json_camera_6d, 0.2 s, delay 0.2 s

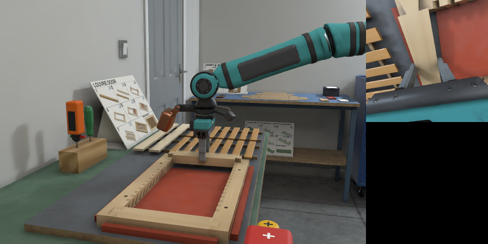R 68 104 1131, 0 98 21, -26 20 -94, 49. Camera 387, 0 -98 -20
{"arm": {"position": [0.068, 0.104, 1.131], "rotation": [0.967, 0.053, -0.250, -0.256, 0.205, -0.945], "gripper": 0.049}}

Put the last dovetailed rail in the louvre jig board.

{"arm": {"position": [0.068, 0.117, 1.135], "rotation": [0.969, 0.058, -0.241, -0.247, 0.204, -0.947], "gripper": 0.040}}
